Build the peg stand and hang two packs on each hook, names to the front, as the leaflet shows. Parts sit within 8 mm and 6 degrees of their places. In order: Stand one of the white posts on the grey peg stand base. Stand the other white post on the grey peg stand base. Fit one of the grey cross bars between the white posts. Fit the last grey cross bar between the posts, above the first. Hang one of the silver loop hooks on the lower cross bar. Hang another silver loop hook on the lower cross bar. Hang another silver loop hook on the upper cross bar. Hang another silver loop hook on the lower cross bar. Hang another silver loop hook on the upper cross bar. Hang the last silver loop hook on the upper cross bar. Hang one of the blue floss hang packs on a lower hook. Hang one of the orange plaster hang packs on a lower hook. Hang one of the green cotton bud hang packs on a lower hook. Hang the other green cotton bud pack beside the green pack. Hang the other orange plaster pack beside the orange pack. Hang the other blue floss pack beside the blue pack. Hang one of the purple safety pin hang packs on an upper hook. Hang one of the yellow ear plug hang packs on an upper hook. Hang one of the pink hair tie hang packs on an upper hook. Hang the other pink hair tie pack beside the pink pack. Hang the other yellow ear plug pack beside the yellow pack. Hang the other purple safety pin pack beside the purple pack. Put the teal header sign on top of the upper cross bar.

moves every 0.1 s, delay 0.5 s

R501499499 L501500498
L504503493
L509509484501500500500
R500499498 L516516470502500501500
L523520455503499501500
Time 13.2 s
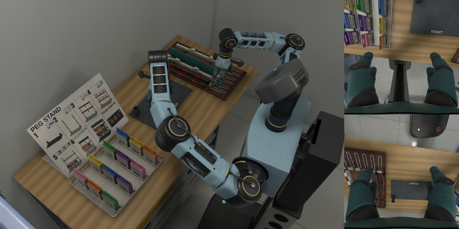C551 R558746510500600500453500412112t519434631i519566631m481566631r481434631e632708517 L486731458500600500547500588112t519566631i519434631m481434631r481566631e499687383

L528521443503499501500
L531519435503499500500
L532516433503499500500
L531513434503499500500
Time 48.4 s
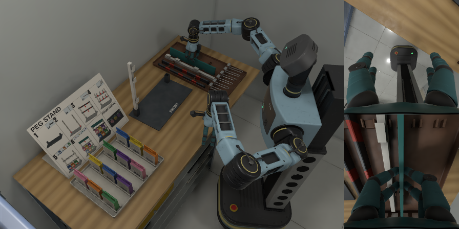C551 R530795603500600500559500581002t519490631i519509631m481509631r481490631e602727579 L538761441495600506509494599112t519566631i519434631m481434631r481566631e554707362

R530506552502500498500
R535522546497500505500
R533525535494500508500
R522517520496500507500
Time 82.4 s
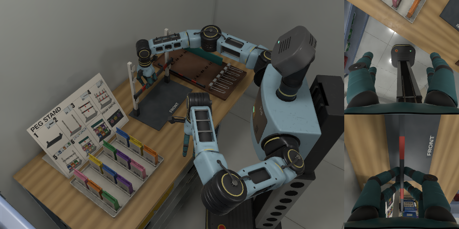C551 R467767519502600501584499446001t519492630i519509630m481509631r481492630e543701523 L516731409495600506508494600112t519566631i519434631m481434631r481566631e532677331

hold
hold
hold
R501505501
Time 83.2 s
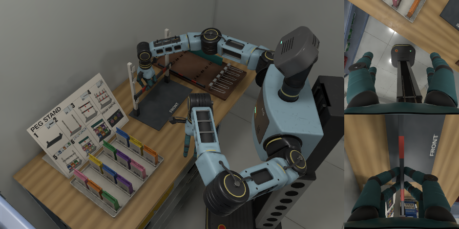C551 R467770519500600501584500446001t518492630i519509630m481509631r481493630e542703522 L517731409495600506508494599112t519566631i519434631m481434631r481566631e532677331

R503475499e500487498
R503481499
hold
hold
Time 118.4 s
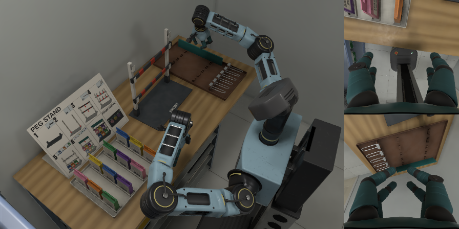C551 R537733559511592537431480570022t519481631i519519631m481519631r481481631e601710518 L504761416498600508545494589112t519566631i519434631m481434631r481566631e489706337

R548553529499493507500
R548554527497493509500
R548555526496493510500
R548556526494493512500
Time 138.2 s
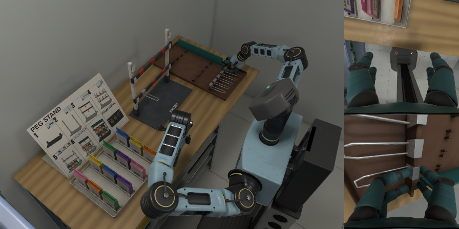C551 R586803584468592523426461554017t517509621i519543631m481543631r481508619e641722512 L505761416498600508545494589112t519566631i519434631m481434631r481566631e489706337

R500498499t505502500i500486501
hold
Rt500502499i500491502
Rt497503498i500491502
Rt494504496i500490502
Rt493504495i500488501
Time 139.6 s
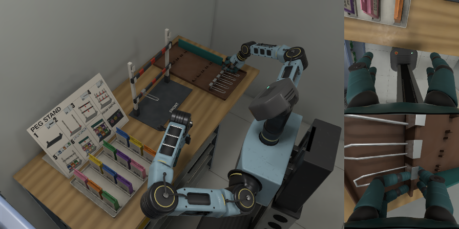C551 R586802585468592523426461554007t513510618i519533636m481543631r481508619e641722512 L505761416498600508545494589112t519566631i519434631m481434631r481566631e489706337

R479461498499500499500e495496502
R458459496498500498500e487508509
R440462493498501497500
R430465488498501497500
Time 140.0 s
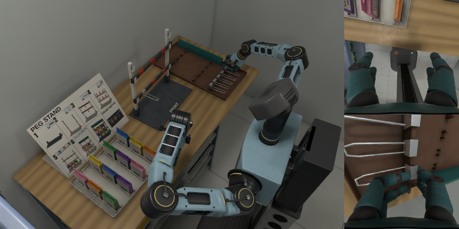C551 R586799585468592523426461554006t513510618i519532636m481543631r481508619e641720511 L505761417498600507545494589112t519566631i519434631m481434631r481566631e489706337

R429468483498502497500
R430469475498503497500
R431470468498503497500
R430471459499502497500
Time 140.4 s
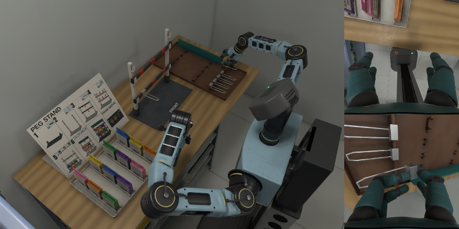C551 R574786584470593521424463554006t513510618i519532636m481543631r481508619e638721513 L505761416498600508545494589112t519566631i519434631m481434631r481566631e489706337

R431473452499501497500
R434476447500499498500
R438479444
R441483442501498500500
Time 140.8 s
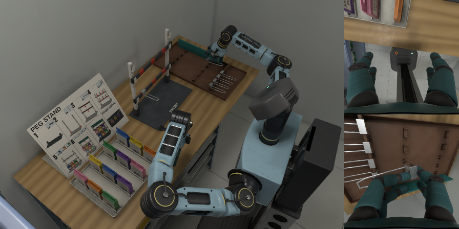C551 R552776577474595519425468558006t513510618i519532636m481543631r481508619e623743519 L505761417497600507545494589112t519566631i519434631m481434631r481566631e489706337

R442487440501498502500e456502494
R441491440501497503500e456503491
R440494442502496504500
R437498447502495505500
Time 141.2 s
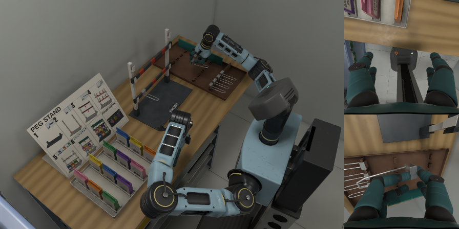C551 R529768561478596518424471558006t513510618i519532636m481543631r481508619e604748520 L504761416498600507545494589112t519566631i519434631m481434631r481566631e489706337

R437501454503494506500
R443503467503495506500
R455504479503496505500
R472503490
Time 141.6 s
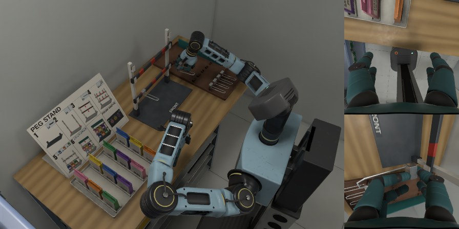C551 R512765544476595519423469556006t513510618i519532636m481543631r481508619e593749518 L505761416498600507545494589112t519566631i519434631m481434631r481566631e489706337

hold
hold
hold
R501499500500500501500
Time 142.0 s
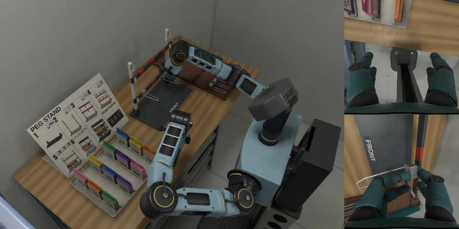C551 R490766529469593520422463550006t513510618i519532636m481543631r481508619e575749511 L504761416498600508545494589112t519566631i519434631m481434631r481566631e490706337

hold
R497500502498502501500
R490502506494505501500
R485505509492507502500
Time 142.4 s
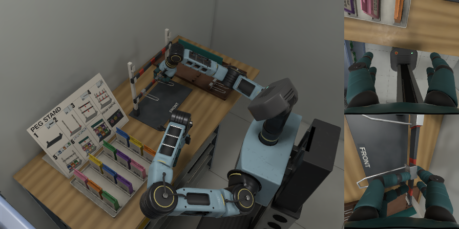C551 R487766528468592521422462549006t513510618i519532636m481543631r481508619e573749510 L505761416498600508545494589112t519566631i519434631m481434631r481566631e490706337

R486508508493507502500
R490511505495505501500
R496513502
R499515501
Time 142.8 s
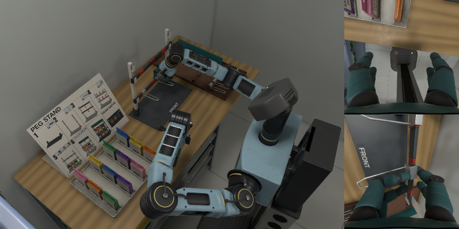C551 R485767529467593519423462552006t513510618i519532636m481543631r481508619e572749509 L505761416498600508545494589112t519566631i519434631m481434631r481566631e490706337

R501516500
R501514500
R501509499
hold
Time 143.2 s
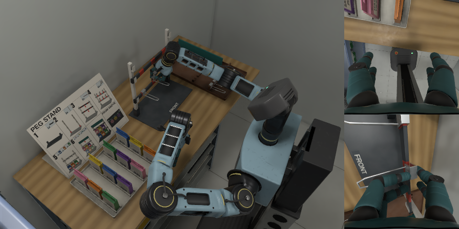C551 R481770531468594515427466559006t513510618i519532636m481543631r481508619e568748507 L504761416498600508545494589112t519566631i519434631m481434631r481566631e490706337

hold
hold
hold
hold
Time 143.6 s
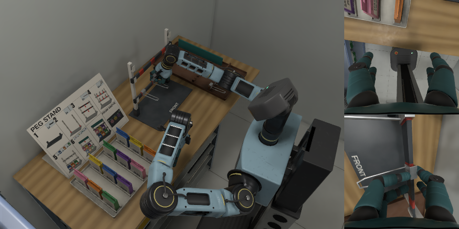C551 R481775532468593515427466559006t513510618i519532636m481543631r481508619e569750507 L504761416498600508545494589112t519566631i519434631m481434631r481566631e490706337

Rt507499505i500513500
Rt507499506i500521498
Rt508499507i500521498
Rt509500502i500511498
Rt507501499i500497500
Ri500491501
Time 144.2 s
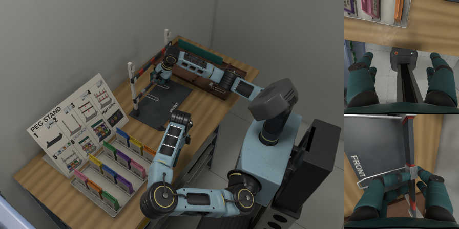C551 R481775531467593515427465559006t513510618i519532636m481543631r481508619e569751507 L504761416498600508545494589112t519566631i519434631m481434631r481566631e490706337

Rt503501498i500491501
Rt503501498i500494501
Rt504501498
hold
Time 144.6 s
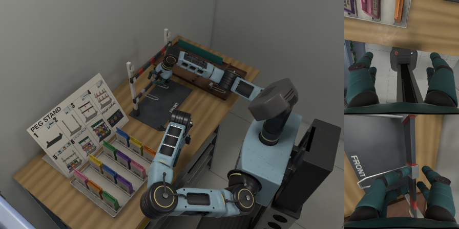C551 R481775531467593515427465559026t523509625i519551634m481543631r481508619e569751507 L505761416498600508545494589112t519566631i519434631m481434631r481566631e490706337

Ri500499500
hold
hold
R501489499
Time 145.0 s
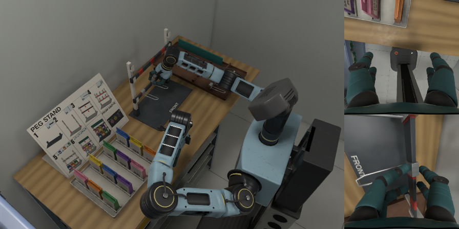C551 R481775531468593515427465559018t527509623i519543635m481543631r481508619e569751507 L504761416498600508545494589112t519566631i519434631m481434631r481566631e490706337

R503479498
R511472497500500501500
R522473496499499503500t500501500
R541481503497497507500i500501498
R558490512495495511500i500503497
R570498522493494513500i500504497e581519524
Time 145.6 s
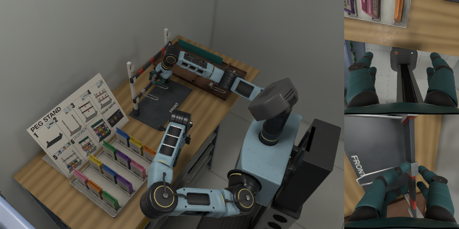C551 R481774531467593515427465559016t530509622i519541636m481543631r481508619e569750507 L504761416498600508545494589112t519566631i519434631m481434631r481566631e490706337

R575502528493494514500i500501497
R575505531494494513500
R574508533496494511500
R572511534498495508500
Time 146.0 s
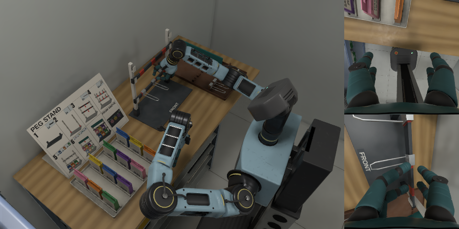C551 R489766531462592513428462558015t530510622i519541635m481543631r481508619e574750510 L504761416498600508545494589112t519566631i519434631m481434631r481566631e490706337

R570512535e569489492
R568514535501498501500e551496489
R567516535502500498500e536508486
R567520535504501494500
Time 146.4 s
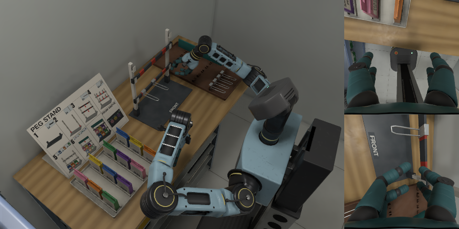C551 R515767542446584503431454556017t530510622i519543632m481543631r481508619e610756517 L505761416498600508545494589112t519566631i519434631m481434631r481566631e489706337

R567522535506503491500
R567525534507504488500
R566527533508505486500
R565529531509506484500
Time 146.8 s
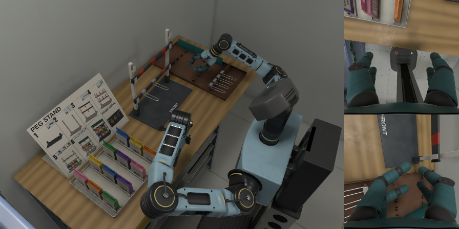C551 R538772554442582502432451554017t530510622i519543631m481543631r481508619e629754514 L505761416498600508545494589112t519566631i519434631m481434631r481566631e489706337

R562530528509506483500
R553527522508506485500
R541521515506505488500
R525513508504503492500
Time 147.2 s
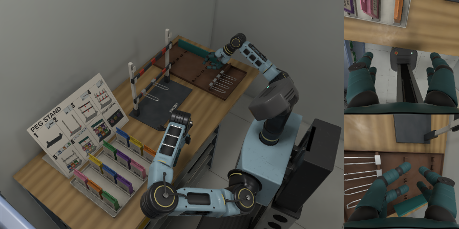C551 R557779565449586508430453554017t530510622i519543631m481543631r481508619e634759510 L505761416498600508545494589112t519566631i519434631m481434631r481566631e489706337

R513506503
hold
hold
hold
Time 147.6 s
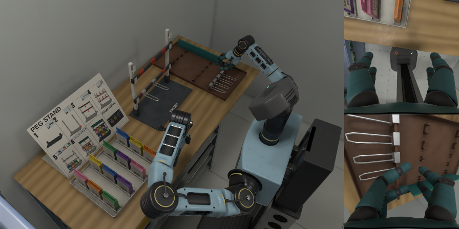C551 R578789575466592520426461554017t530510622i519543631m481543631r481508619e640762505 L505761416498600508545494589112t519566631i519434631m481434631r481566631e489706337

hold
hold
R500508499
R501517498
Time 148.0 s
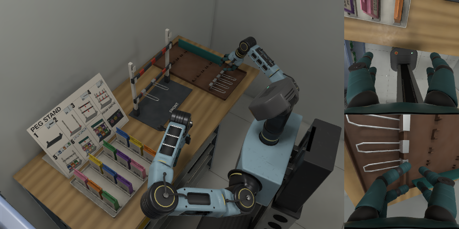C551 R581791576470593522425463555017t530510622i519543631m481543631r481508619e641762505 L505761416498600508545494589112t519566631i519434631m481434631r481566631e489706337

R501522498
R501522499
R500519499
R500517499
R499513499
R499509500
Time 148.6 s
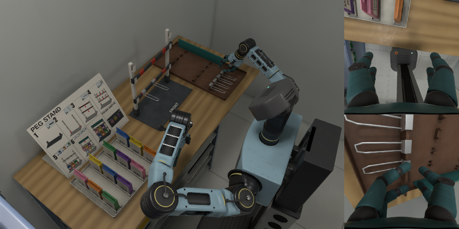C551 R581794576470593522425463555017t530510622i519543631m481543631r481508619e641763504 L505761416498600508545494589112t519566631i519434631m481434631r481566631e489706337

R499505500
hold
hold
hold
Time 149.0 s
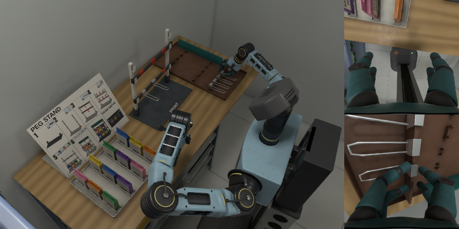C551 R581801576470593522425463555017t530510622i519543631m481543631r481508619e641766503 L505761416498600508545494589112t519566631i519434631m481434631r481566631e489706337

Ri500483500
Rt500501500i500487502
Ri500488502
Ri500489502
Ri500487501
Ri500486500
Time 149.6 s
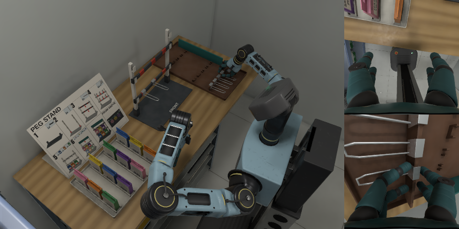C551 R580803576470593522425463554016t530510622i519543631m481543631r481508619e641766503 L505761416498600508545494589112t519566631i519434631m481434631r481566631e489706337

Ri500487499
hold
Ri500488499
hold
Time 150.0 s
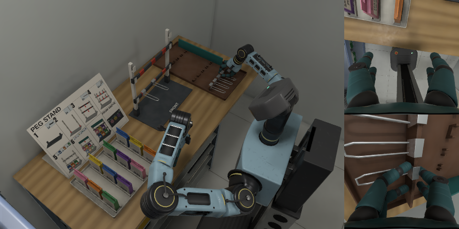C551 R580803576469593522425463555008t531510622i519535635m481543631r481508619e640766503 L505761416498600508545494589112t519566631i519434631m481434631r481566631e489706337

hold
R501495499
R501489499e502494503
R501483499
R500477497
R495468493501500501500
R487460488501500503500
R470460478501500506500
R454466468500501509500
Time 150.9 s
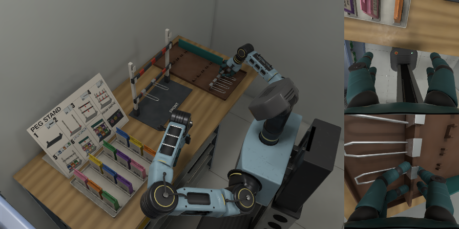C551 R580801576470593522425463555008t531508623i519533635m481543631r481508619e641765503 L505761417498600507545494589112t519566631i519434631m481434631r481566631e489706337

R440474461499500510500
R434479460499500509500
R429483461500499507500e483480519
R428485464500498505500
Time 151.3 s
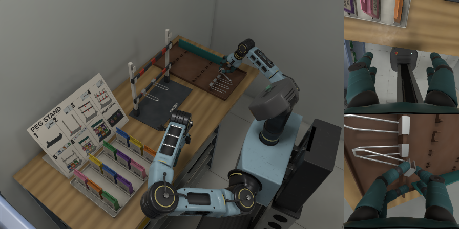C551 R577789573467592523426460554005t531508623i519530635m481543631r481508619e641763505 L505761416498600508545494589112t519566631i519434631m481434631r481566631e489706337

R432487468
R440488475499498501500e467471523
R443488480499499499500e449497517
R436485482500498497500
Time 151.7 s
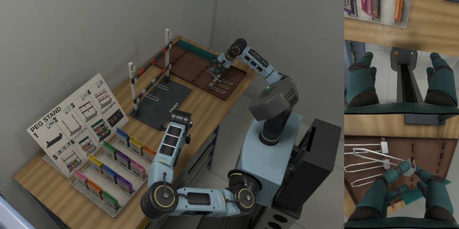C551 R555782561459589523430454555005t531508623i519530635m481543631r481508619e636761508 L505761416498600507545494589112t519566631i519434631m481434631r481566631e489706337

R427481484500497495500
R422475487501496493500
R426473491501496492500
R440474495502497493500
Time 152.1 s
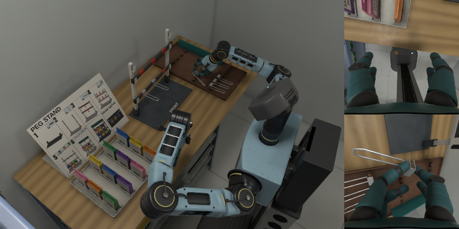C551 R536779553458588522430454554005t531508623i519530635m481543631r481508619e630751515 L504761416497600507545494589112t519566631i519434631m481434631r481566631e489706337

R458479497502498495500
R477486499
hold
hold
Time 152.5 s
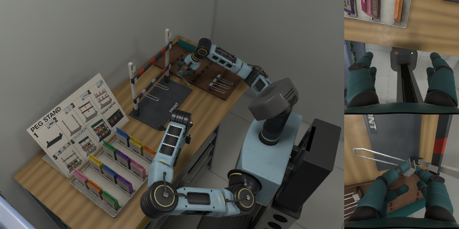C551 R514773549464591519425459553005t531508623i519530635m481543631r481508619e604756517 L504761417497600507545495589112t519566631i519434631m481434631r481566631e490706337

hold
hold
hold
hold
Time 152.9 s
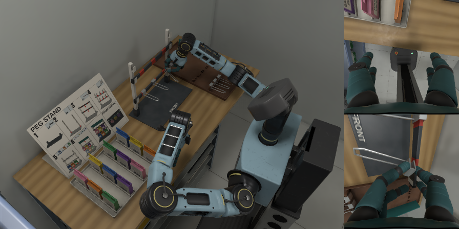C551 R500767548469593520422464551005t531508623i519530635m481543631r481508619e582750514 L504761416498600508545494589112t519566631i519434631m481434631r481566631e490706337

hold
R502500499
hold
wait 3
Re503491504
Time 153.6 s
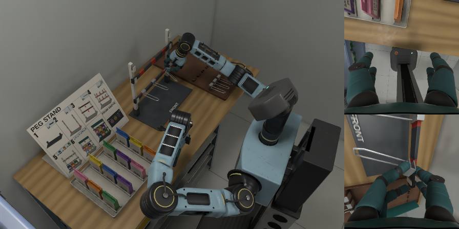C551 R499767548469593520422463550005t531508623i519530635m481543631r481508619e582750514 L505761416498600508545494589112t519566631i519434631m481434631r481566631e490706337

Re509482508
R501498499e513475510
Re514471510
Re512468509
Re511469507
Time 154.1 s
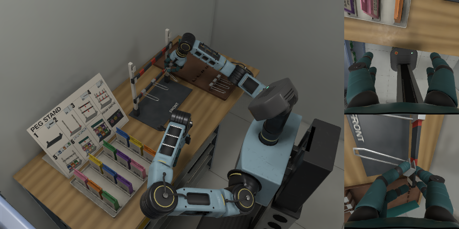C551 R500767548469593520422463550005t531508623i519530635m481543631r481508619e582749514 L504761416498600508545494589112t519566631i519434631m481434631r481566631e490706337

Re510469505 Le500500501
R501499499e508470503 Le500500502
Re506470501
Re503471500
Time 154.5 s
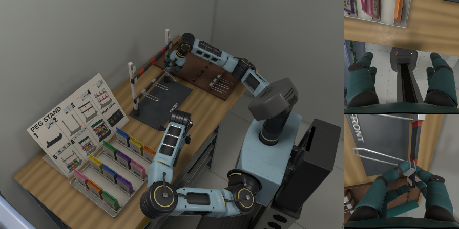C551 R499767548469593521422463550005t531508623i519530635m481543631r481508619e586743517 L505761416498600508545494589112t519566631i519434631m481434631r481566631e490706337

Re503470498
Re500471497
R502499499e500474496
hold
